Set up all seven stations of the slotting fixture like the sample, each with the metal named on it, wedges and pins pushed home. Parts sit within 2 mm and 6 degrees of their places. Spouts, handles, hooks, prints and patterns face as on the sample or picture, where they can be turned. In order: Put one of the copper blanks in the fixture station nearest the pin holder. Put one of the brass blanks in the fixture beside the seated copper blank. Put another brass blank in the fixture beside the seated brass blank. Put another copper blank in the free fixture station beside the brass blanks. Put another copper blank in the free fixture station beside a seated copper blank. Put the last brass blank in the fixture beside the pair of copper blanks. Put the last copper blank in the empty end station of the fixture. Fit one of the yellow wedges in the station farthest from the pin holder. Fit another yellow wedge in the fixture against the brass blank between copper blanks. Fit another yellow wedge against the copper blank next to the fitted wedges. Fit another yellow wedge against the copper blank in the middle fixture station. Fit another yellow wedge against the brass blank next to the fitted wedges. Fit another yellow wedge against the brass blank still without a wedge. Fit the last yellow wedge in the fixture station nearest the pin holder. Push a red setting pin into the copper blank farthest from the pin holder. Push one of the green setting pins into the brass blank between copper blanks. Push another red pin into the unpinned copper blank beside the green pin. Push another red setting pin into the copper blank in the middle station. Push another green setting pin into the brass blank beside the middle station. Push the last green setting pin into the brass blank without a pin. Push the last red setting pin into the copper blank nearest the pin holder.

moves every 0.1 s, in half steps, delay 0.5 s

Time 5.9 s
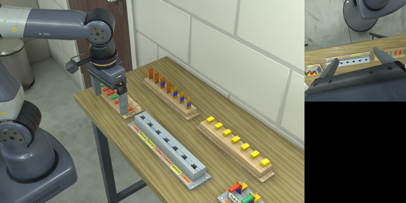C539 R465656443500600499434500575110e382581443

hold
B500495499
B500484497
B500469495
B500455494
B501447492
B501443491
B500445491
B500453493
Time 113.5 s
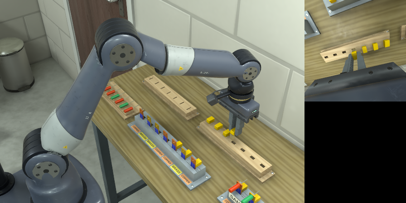C539 R553688445500600500444500583014e477599425

R405498506
R409500505
R420502505
R436504504
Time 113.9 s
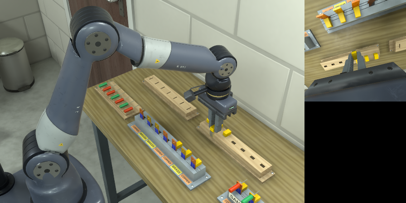C539 R536685446501600500444501583014e463591423

R454506503
R472508501
R488510500
R498510500
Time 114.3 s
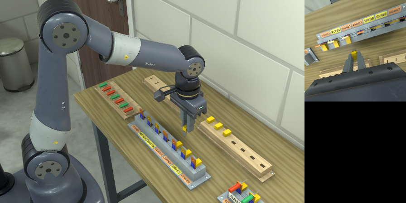C539 R519685447501600500444501583014e448584421

R500506500
hold
hold
R500502498
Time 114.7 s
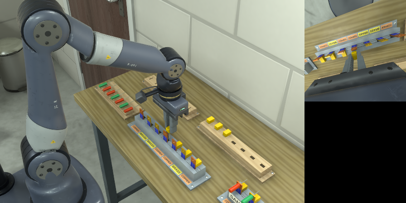C539 R506687448501600500444501583014e441583419

R498504498
R498506498
R500510498
R502516500
R502520500
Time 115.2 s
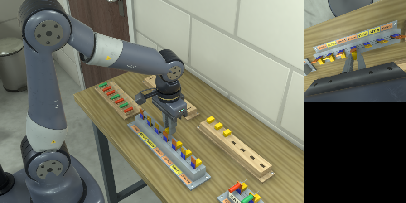C539 R505688448500600500444500583014e441583419

R500522500
R500524500
R500522500
R500522498
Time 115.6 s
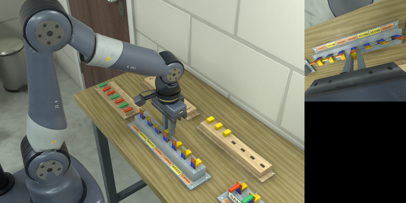C539 R505690447500600500444500583014e442583420

R500524500
R500528500
R500530500
hold
